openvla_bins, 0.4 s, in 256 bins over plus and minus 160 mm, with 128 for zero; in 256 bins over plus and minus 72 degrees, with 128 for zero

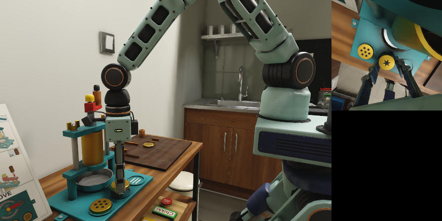R -127 190 559, -1 98 18, -23 -17 96, 50. Base. Camera 339, 1 -99 -17

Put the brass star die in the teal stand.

128 133 128 127 128 128 74 128 128 128
